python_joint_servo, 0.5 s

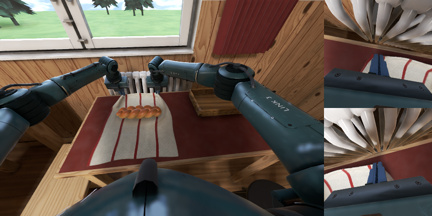R joints 90 4 -99 50 -102 69 -128, 662 -39 38, 38 -2 -93, -4 -100 1, 3. L joints 83 22 -83 57 72 -75 34, 666 174 36, 31 -1 -95, -3 -100 0, 3. Torso joints 256. Base. Head -6 44. Camera 111 -8 428, 72 -7 -69, -10 -99 0
right.servo_j([1.566, 0.078, -1.732, 0.880, -1.783, 1.199, -2.230])
right.gripper.move(0.003)
left.servo_j([1.442, 0.388, -1.440, 0.995, 1.249, -1.311, 0.593])
left.gripper.move(0.003)
torso.move(0.256)
base.move(0.000, 0.000, 0.000)
head.move(-0.104, 0.768)

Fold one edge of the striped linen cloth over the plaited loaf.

right.servo_j([1.671, 0.188, -1.709, 1.171, -1.754, 1.323, -2.072])
right.gripper.move(0.005)
left.servo_j([1.497, 0.529, -1.406, 1.309, 1.264, -1.452, 0.741])
left.gripper.move(0.005)
